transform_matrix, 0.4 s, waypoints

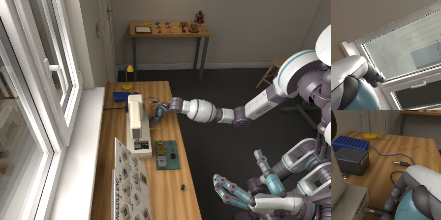R 724 -541 17, 48 7 -88, -3 -100 -9, 1, tips 25 41 133, 27 69 136, 9 56 80. L 574 308 591, 37 -93 6, -90 -33 28, 119, tips 21 14 152, 30 -130 154, 6 -130 154. Base. Camera 858 675 1136, -13 -75 -65, -99 12 5
right matrix: 0.879 -0.026 0.476 0.724 -0.067 -0.995 0.070 -0.541 0.472 -0.094 -0.877 0.017; gripper: 0.001; thumb: 0.025 0.041 0.133; index: 0.027 0.069 0.136; middle: 0.009 0.056 0.080
left matrix: 0.240 -0.899 0.365 0.574 0.161 -0.334 -0.929 0.308 0.957 0.282 0.065 0.591; gripper: 0.119; thumb: 0.021 0.014 0.152; index: 0.030 -0.130 0.154; middle: 0.006 -0.130 0.154
base: 0.000 0.000 0.000

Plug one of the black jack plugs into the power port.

right matrix: 0.877 -0.110 0.469 0.736 -0.141 -0.990 0.031 -0.540 0.460 -0.093 -0.883 0.017; gripper: 0.000; thumb: 0.027 0.056 0.126; index: 0.030 0.056 0.129; middle: 0.009 0.055 0.080
left matrix: 0.240 -0.899 0.365 0.574 0.161 -0.334 -0.929 0.308 0.957 0.282 0.065 0.592; thumb: 0.021 0.013 0.152
